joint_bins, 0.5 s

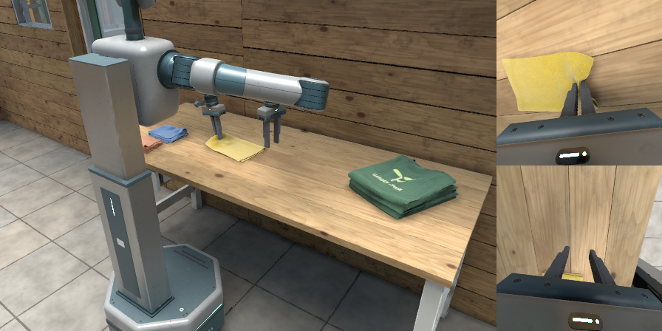R joints 70 75 -86 136 75 -83 -21, 393 -372 941, -1 0 -100, -99 14 1, 50. L joints 72 25 -100 110 69 -68 82, 492 12 839, -1 -19 -98, 11 98 -19, 8. Torso joints 784. Base. Camera -887 -1212 1648, 70 53 -47, 59 -81 -3

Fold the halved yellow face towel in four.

128 128 128 128 128 128 128 99 128 153 122 150 119 121 152 12 128 128 128 128
